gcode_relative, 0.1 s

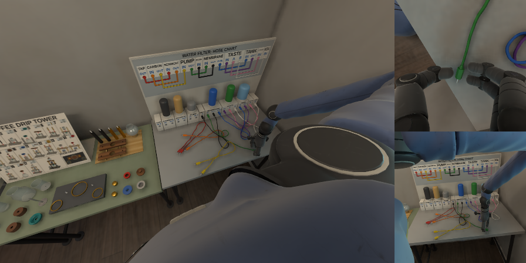R 306 -691 25, -2 -2 -100, 74 -68 0, 26, tips 0 -25 158, 15 24 160, -15 24 160. Base. Head -34 52. Camera 114 -54 904, 51 -35 -79, -57 -82 0

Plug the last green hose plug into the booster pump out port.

G91 G1 X-0.1 Y-1.1 Z-2.6 A-0.1 B-0.2 C0.4 S26.2
